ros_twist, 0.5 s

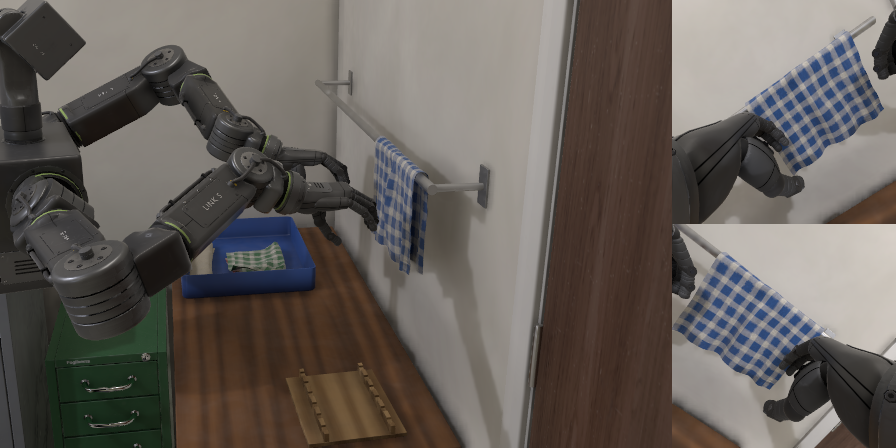R 503 -351 354, 51 3 -86, 85 -18 50, 44, tips 13 11 104, 18 68 105, 3 68 105, -11 69 103, -23 70 92. L 541 -173 354, 45 -27 -85, -85 18 -50, 43, tips 13 -12 104, 18 -67 105, 4 -68 105, -11 -67 102, -23 -69 92. Base. Camera -5 -1434 781, 38 86 -33, 92 -40 2

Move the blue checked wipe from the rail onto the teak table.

right_twist: {linear: {x: 0.032, y: -0.007, z: 0.069}, angular: {x: -0.06, y: -0.24, z: 0.00}}
right_gripper: {position: 0.044}
right_thumb: {thumb_x: 0.000, thumb_y: 0.000, thumb_z: 0.000}
right_index: {index_x: 0.000, index_y: 0.000, index_z: 0.000}
right_middle: {middle_x: 0.000, middle_y: 0.000, middle_z: 0.000}
right_ring: {ring_x: 0.000, ring_y: 0.000, ring_z: 0.000}
right_little: {little_x: 0.000, little_y: 0.000, little_z: 0.000}
left_twist: {linear: {x: 0.032, y: -0.006, z: 0.069}, angular: {x: -0.05, y: -0.24, z: 0.01}}
left_gripper: {position: 0.043}
left_thumb: {thumb_x: 0.000, thumb_y: 0.000, thumb_z: 0.000}
left_index: {index_x: 0.000, index_y: 0.000, index_z: 0.000}
left_middle: {middle_x: 0.000, middle_y: 0.000, middle_z: 0.000}
left_ring: {ring_x: 0.000, ring_y: 0.000, ring_z: 0.000}
left_little: {little_x: 0.000, little_y: 0.000, little_z: 0.000}
cmd_vel: {linear: {x: 0.000, y: 0.000}, angular: {z: 0.000}}
